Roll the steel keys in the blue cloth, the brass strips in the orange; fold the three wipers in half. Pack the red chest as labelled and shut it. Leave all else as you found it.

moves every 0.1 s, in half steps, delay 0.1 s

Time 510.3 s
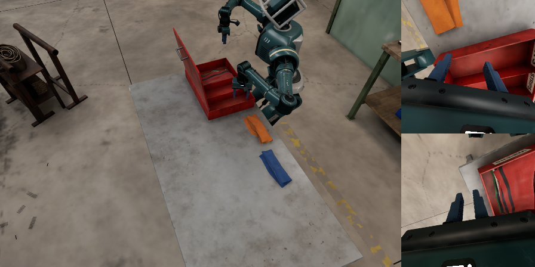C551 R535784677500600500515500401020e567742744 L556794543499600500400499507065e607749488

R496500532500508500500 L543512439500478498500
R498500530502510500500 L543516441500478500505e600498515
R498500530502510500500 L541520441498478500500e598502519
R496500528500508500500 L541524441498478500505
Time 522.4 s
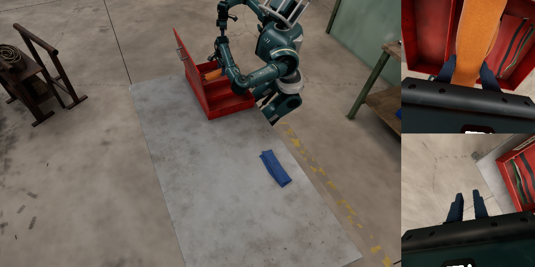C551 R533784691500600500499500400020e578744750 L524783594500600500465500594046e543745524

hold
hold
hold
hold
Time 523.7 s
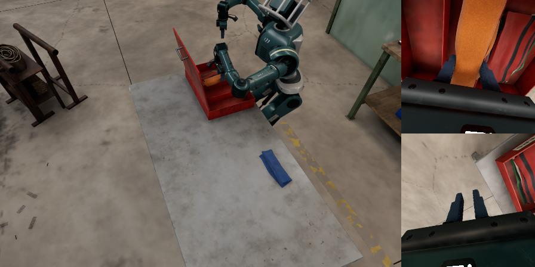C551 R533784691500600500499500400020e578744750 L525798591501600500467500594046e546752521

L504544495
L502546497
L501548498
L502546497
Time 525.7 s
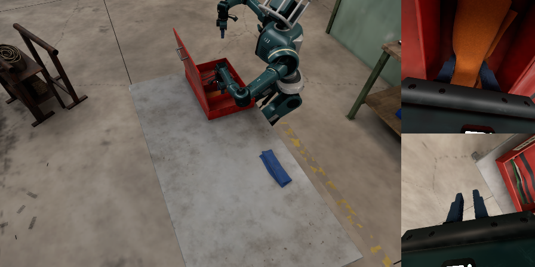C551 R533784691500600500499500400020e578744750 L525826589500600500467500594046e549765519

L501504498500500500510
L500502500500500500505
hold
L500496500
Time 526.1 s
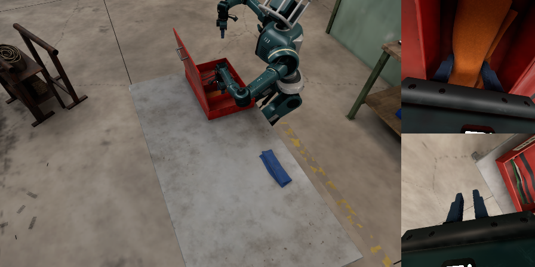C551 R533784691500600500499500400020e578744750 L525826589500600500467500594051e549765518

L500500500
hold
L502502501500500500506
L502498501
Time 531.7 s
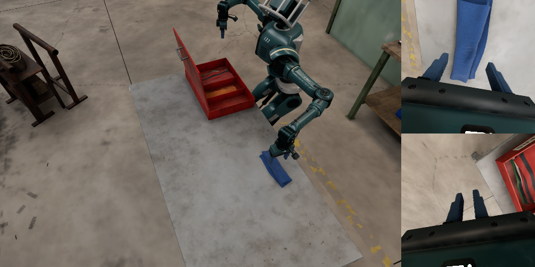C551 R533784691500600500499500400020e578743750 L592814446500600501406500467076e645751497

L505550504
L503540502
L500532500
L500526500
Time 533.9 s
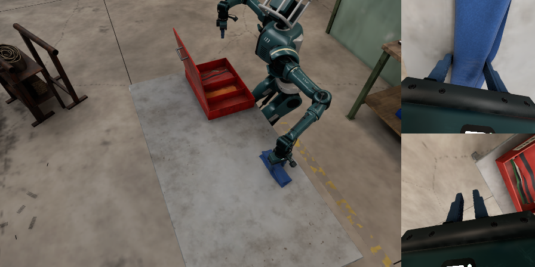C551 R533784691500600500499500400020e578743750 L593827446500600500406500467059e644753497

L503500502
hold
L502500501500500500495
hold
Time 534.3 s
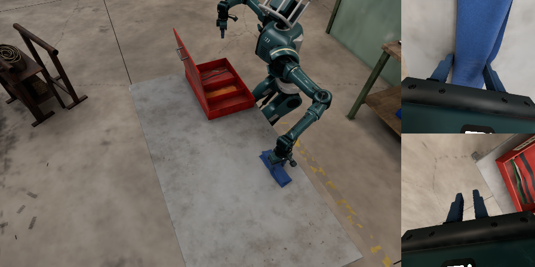C551 R533784691500600500499500400020e578743750 L593827447500600500406500467054e645753497

hold
L500502500
L500500500501500498491
L502500501
L503500500500500500500
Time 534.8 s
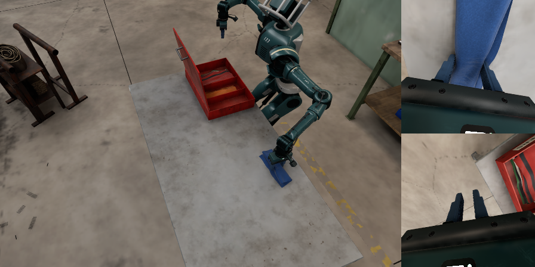C551 R533784691500600500499500400020e578743750 L593827447500600500406500467045e645753497

hold
hold
L500500500500500500491
hold
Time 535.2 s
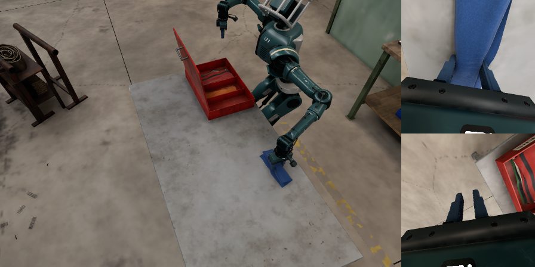C551 R533784691500600500499500400020e578743750 L593827447500600500406500467044e645753497

L502500501
hold
L502500501500500500491
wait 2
L500492500
L500484500
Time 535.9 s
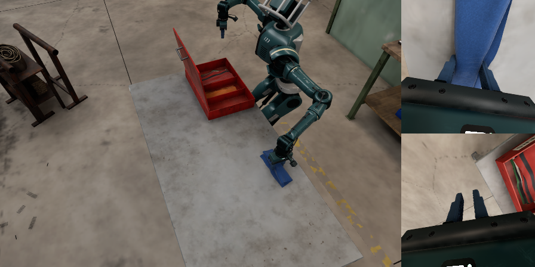C551 R533784691500600500499500400020e578743750 L594827447500600500406500467044e645753498

L498476499
L500474500e503502500
Re500502500 L500470500
L500472500e505498504
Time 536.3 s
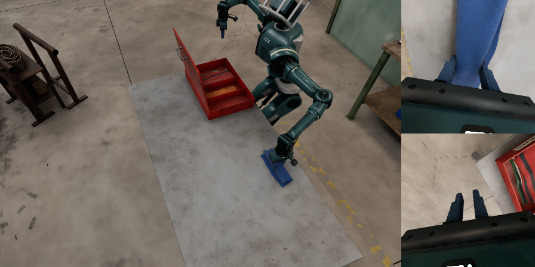C551 R533784691500600500499500400020e578744750 L594823447500600500406500467044e646752498

L499482502
L499494502
hold
hold
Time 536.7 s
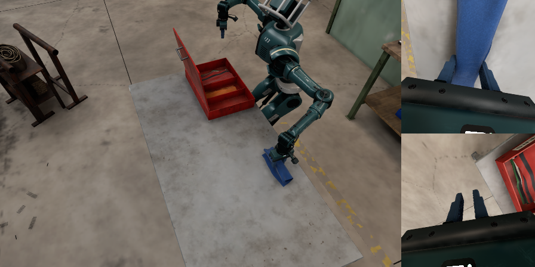C551 R533784691500600500499500400020e578743750 L594821447500600500406500467044e647752498

hold
L498470503500502500500
L497446508500504500500
L495436514500506500500
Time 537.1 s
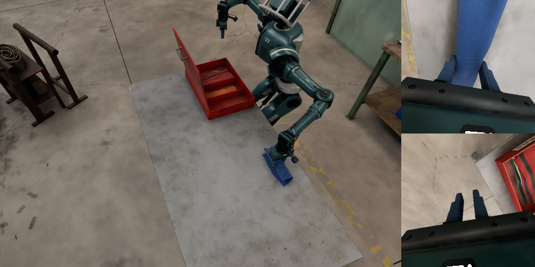C551 R533784691500600500499500400020e578743750 L593814448500600500405500469044e647751499

L491442518502506501500
L487448520502506501500
L489452522500508500500
L487456528500514500500
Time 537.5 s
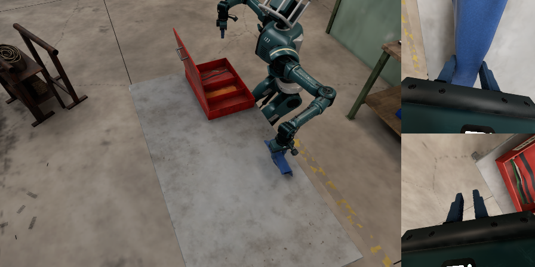C551 R533784691500600500499500400020e578743750 L591803452500600500403500475044e649748499

L483462532500520500500
L479464542501522498500
L475466549501524498500e502502501
L472466557502524501500
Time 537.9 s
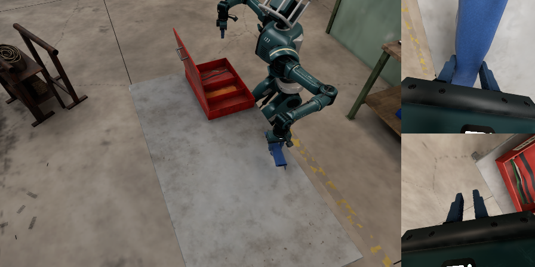C551 R533784691500600500499500400020e578744750 L586797462501600500400500492044e650747500

L469468561502524501500
L468470566500524500500
L466472567500522500500
L467474570502522501500
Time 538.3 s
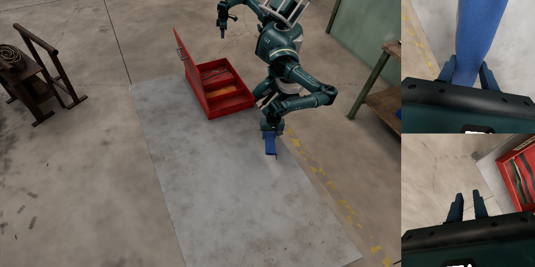C551 R533784691500600500499500400020e578744750 L579791476500600499400500510044e649746500

L465476569502524501500
L466480567503524500500e480508487
L469482564501524498500
L467484563500524500500
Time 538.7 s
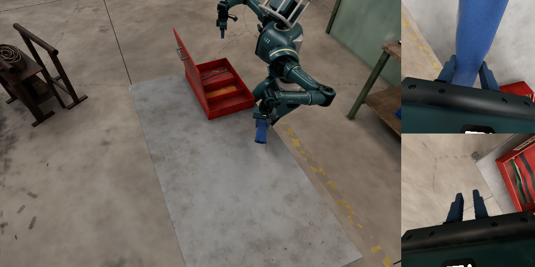C551 R533784691500600500499500400020e578744750 L571787491500600500404501528044e645747497

L469486561502524501500
L469488561502524501500
L467488563500526500500
L469488564500526500500
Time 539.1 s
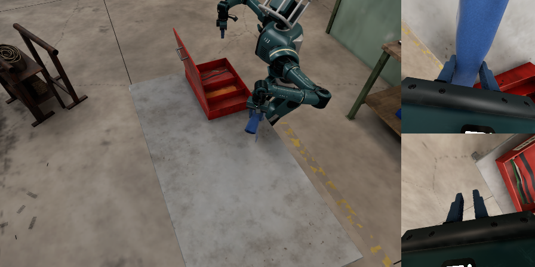C551 R533784691500600500499500400020e578744750 L565786503500600500410500544044e637747494

L469488564502526501500
L467488563503524500500
L467490563501524498500
L467490563500526500500
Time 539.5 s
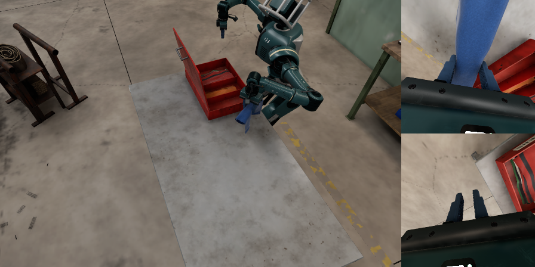C551 R533784691500600500499500400020e578744750 L558784516500600500420500560044e625747490

L467490563502526501500
L469492561502524501500
L470494560500524500500
L471494558500526500500
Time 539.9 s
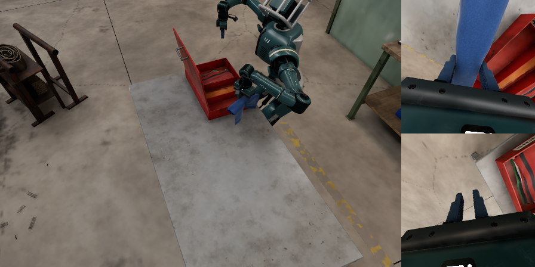C551 R533784691500600500499500400020e578744750 L551783530500600500433500574044e610748488

L472494557500524500500
L473494555500520500500
L475496553500516500500
L476498552502516501500
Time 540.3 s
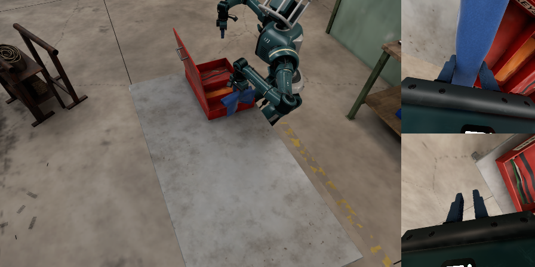C551 R533784691500600500499500400020e578744750 L544783544500600500447500585044e593750490

Re500502500 L476498552502516501500e438500516
L479498552500514500500e438498519
L480500550500514500500e440500523
L478502549501514498500e443502522
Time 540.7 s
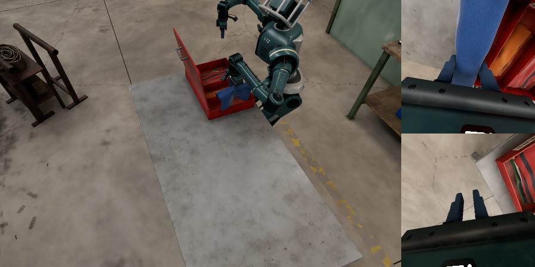C551 R533784691500600500499500400020e578744750 L539784555500600500457500590044e580750494

L478502549500514500500
L479502547500514500500
L483504542500514500500
L491500526
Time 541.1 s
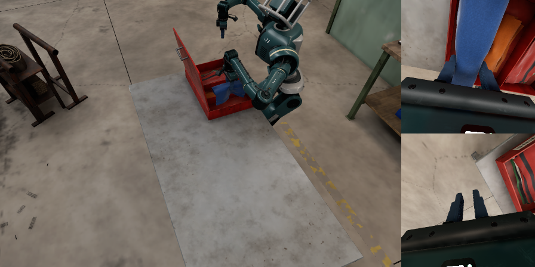C551 R533784691500600500499500400020e578744750 L535786564500600500467500594044e568751500

L497496508502502501500
hold
L500496500
hold
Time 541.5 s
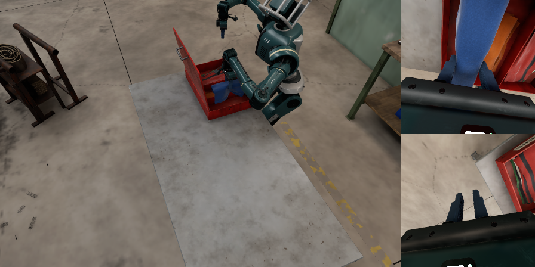C551 R533784691500600500499500400020e578744750 L534786565500600500467500594044e567751500

hold
hold
hold
hold
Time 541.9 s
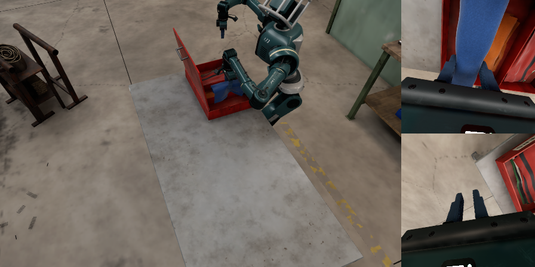C551 R533784691500600500499500400020e578744750 L534786565500600500467500594044e567751500

hold
hold
hold
hold
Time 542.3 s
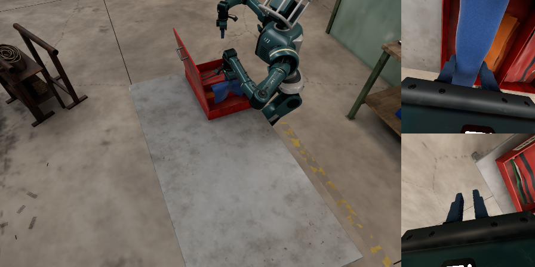C551 R533784691500600500499500400020e578744750 L534786565500600500467500594044e567751500

hold
hold
hold
hold
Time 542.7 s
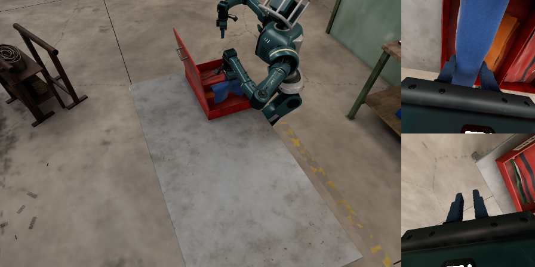C551 R533784691500600500499500400020e578744750 L534786565500600500467500594044e567751500

hold
hold
hold
hold
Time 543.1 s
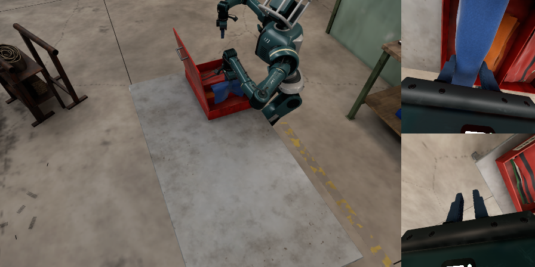C551 R533784691500600500499500400020e578744750 L534786565500600500467500594044e567751500

hold
hold
hold
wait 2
L496510515
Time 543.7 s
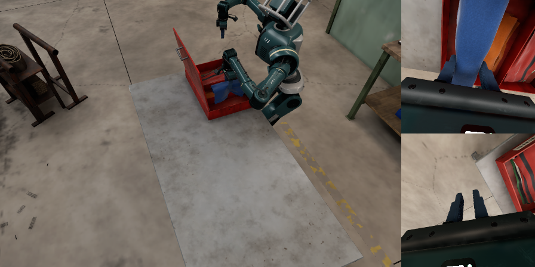C551 R533784691500600500499500400020e578744750 L534786565500600500467500594044e567751500

L490524530
L487530533
L489528527
L493526522
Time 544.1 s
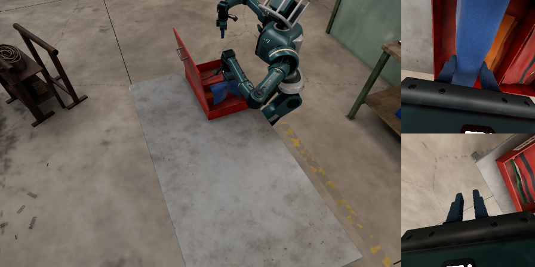C551 R533784691500600500499500400020e578744750 L532792570500600500467500594044e562754504

L495528516
L497528510
L498528506
L500528503
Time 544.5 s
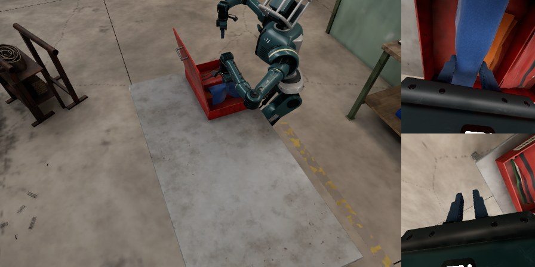C551 R533784691500600500499500400020e578744750 L531799573500600500467500594044e560757506

L500526503
L500522503
L500518503
L501514498
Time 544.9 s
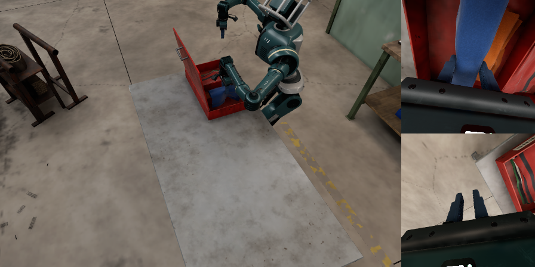C551 R533784691500600500499500400020e578744750 L531805574500600500467500594044e561760506

L502510494
L502508491
L504506491
L507504488
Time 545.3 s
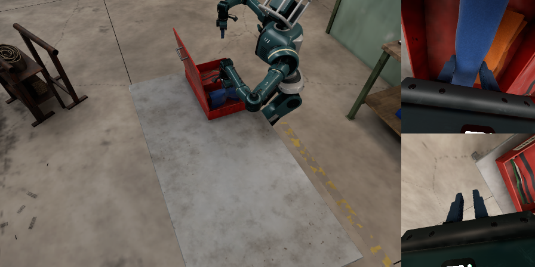C551 R533784691500600500499500400020e578744750 L531808573500600500467500594044e562761504

L506502485
L506502482
L506502482
L507502480
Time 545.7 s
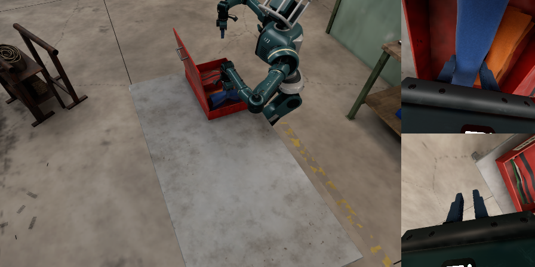C551 R533784691500600500499500400020e578744750 L533810569500600500467500594044e566761502

L507502480
L506502482
L505504486
L504508488
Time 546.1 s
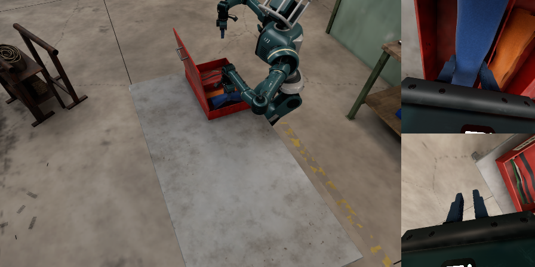C551 R533784691500600500499500400020e578744750 L534812565500600500467500594044e570760499

L504510488
L504512491
L505512494
hold
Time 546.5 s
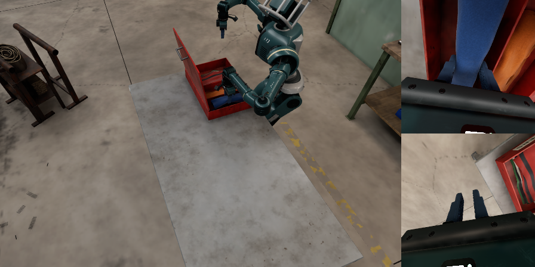C551 R533784691500600500499500400020e578744750 L535815563500600500467500594044e573761498

L501498498
L500496500
hold
L500498500
L501508496e503498500
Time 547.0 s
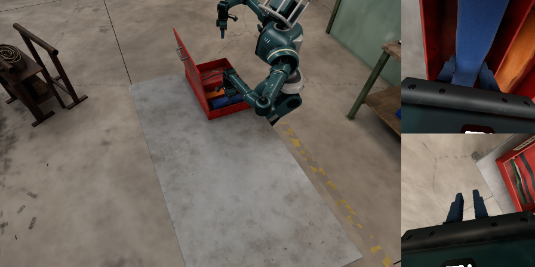C551 R533784691500600500499500400020e578744750 L535816562500600500467500594044e573761498

L503518492e507500498
L503520492e507502498
L504518495e503500500
L501516498
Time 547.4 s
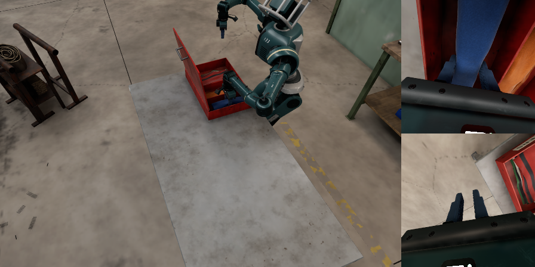C551 R533784691500600500499500400020e578744750 L536821561500600500467500594044e574761497

L500514500
L500512500
L500512500
L500510500
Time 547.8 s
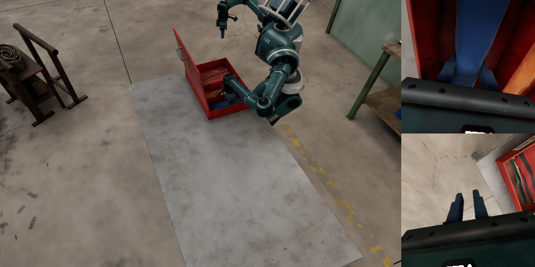C551 R533784691500600500499500400020e578744750 L535825561500600500467500594044e575763497

L502506501
L502502501
hold
hold
L500502500498500499510
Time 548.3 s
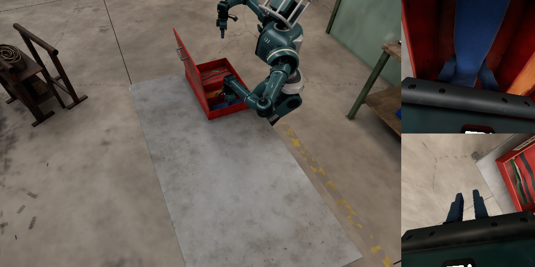C551 R533784691500600500499500400020e578744750 L535826561500600500467499594044e575763497

L500502500498500499505
hold
hold
L502500501500500500506
L500498503
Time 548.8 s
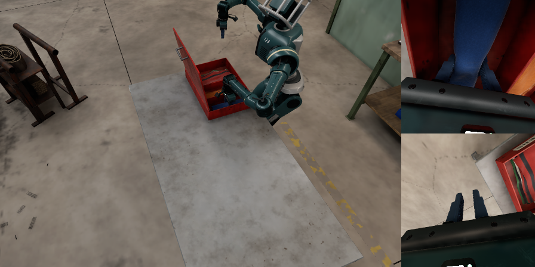C551 R533784691500600500499500400020e578744750 L535826561500600500467500594049e574763497

L499492502
L499484502
L500476500
L500468500
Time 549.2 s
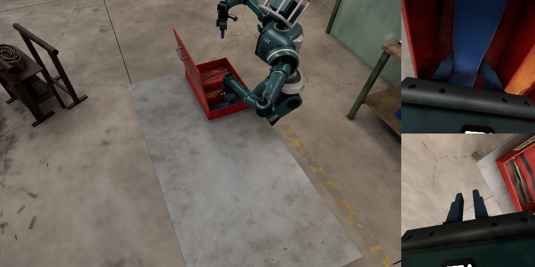C551 R533784691500600500499500400020e578744750 L535823561500600500467500594055e574762497

L500454500
L500440500
L498432499
L498426499
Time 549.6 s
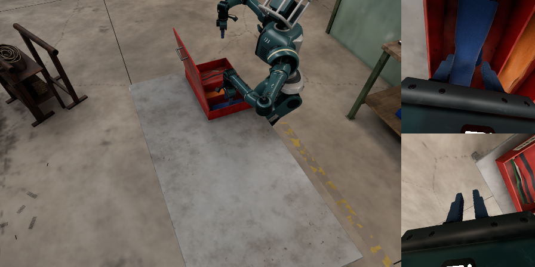C551 R533784691500600500499500400020e578744750 L535812561500600500467500594055e574759497

L501428496500500500497
L502436491
L502446484
L503452480
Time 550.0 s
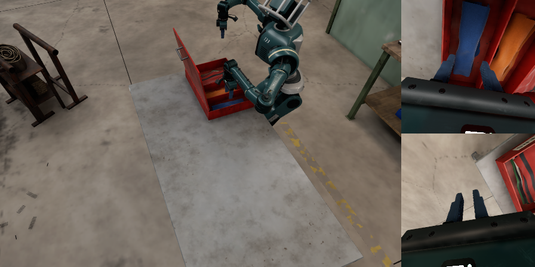C551 R533784691500600500499500400020e578744750 L536796559500600500467500594052e574754496

L503466482
L502484491
L500498497500500500497
hold
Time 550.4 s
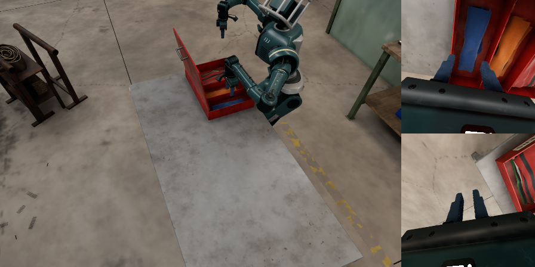C551 R533784691500600500499500400020e578744750 L536791557500600500467500594052e576753496

hold
L500500500
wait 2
E492499
E467493
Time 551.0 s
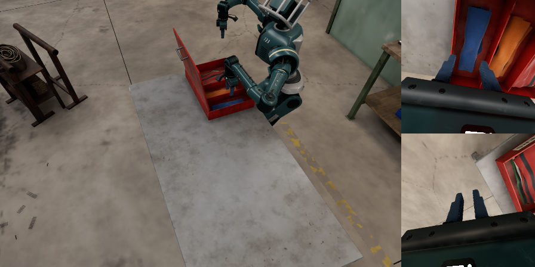C551 R533784691500600500499500400020e578744750 L536791557500600500467500594049e576753495

E435486
E407480
E396478
E405480
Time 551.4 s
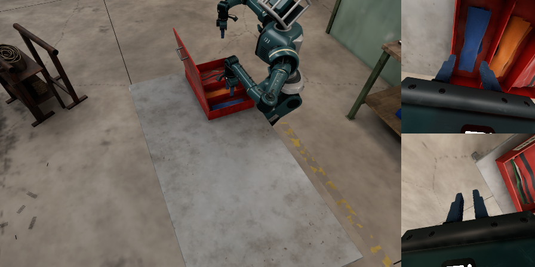C551 R533784691500600500499500400020e578744750 L536791557500600500467500594049e576753495

E434486
hold
hold
hold
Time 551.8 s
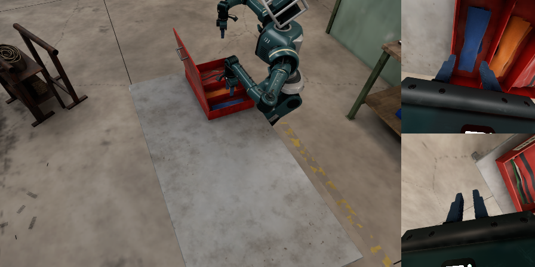C551 R533784691500600500499500400020e578744750 L536791557500600500467500594049e576753496

hold
hold
hold
R490492495495510492500 L509496487500496500500
R479484490487518485503 L518494473500492500500
